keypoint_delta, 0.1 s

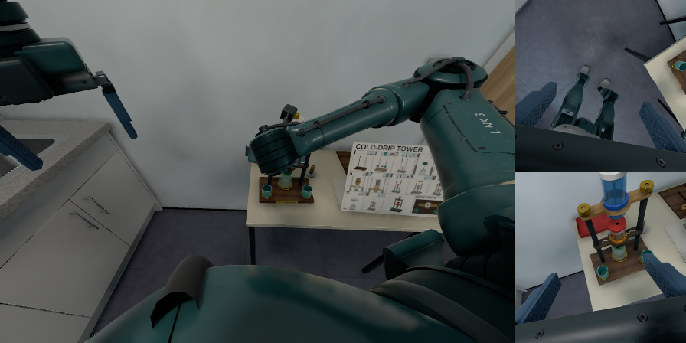R 51 304 370, 12 65 75, 99 0 -16, 110. L -258 152 212, 0 100 0, 79 0 61, 110. Base. Head -18 45. Camera 666, 0 71 71, 100 0 0

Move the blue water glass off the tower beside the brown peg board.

R500500500 L500500500 B496487511 E500500
